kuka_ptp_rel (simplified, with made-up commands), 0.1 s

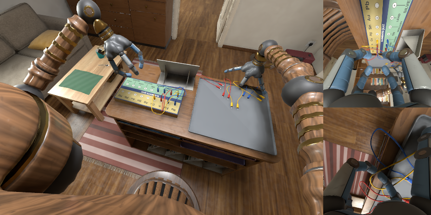R joints 16 80 -100 24 93 -74 -145, 936 -317 10, 5 -3 -100, -89 45 -6, 9, tips 0 -14 163, 142 0 161, 1 15 163, -146 0 157. L joints 73 66 -67 113 101 -100 -94, 577 327 251, 0 -52 -86, 71 61 -37, 50, tips 0 35 179, 35 0 178, 0 -35 179, -35 0 179. Torso joints 291. Base. Camera 102 24 724, 53 17 -83, 31 -95 0

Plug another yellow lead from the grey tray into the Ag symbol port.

R: GRIP(1.6)
R: SET_thumb({thumb_x 0.0, thumb_y 1.9, thumb_z 0.0})
R: SET_middle({middle_x 0.5, middle_y -1.7, middle_z -0.4})
L: GRIP(49.5)
